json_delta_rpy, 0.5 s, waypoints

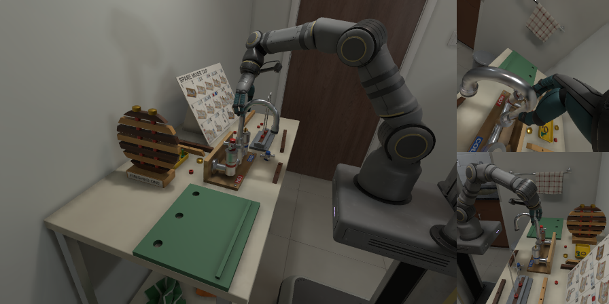R 495 -39 225, -9 0 -100, 23 97 -2, 38, tips 12 14 104, 19 64 105, 5 64 105. Base. Camera 303 693 493, 27 -83 -49, -94 -34 6

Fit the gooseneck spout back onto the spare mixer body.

{"arm": {"position": {"x": 35.6, "y": -33.0, "z": -17.4}, "rotation": {"roll": 11.8, "pitch": 10.0, "yaw": -27.8}, "thumb": {"thumb_x": 0.4, "thumb_y": 0.5, "thumb_z": -0.5}, "index": {"index_x": 0.0, "index_y": 0.2, "index_z": 0.0}, "middle": {"middle_x": 0.0, "middle_y": 0.5, "middle_z": 0.3}}, "base": {"forward": 0.1, "left": -0.1, "turn_left": 0.0}}
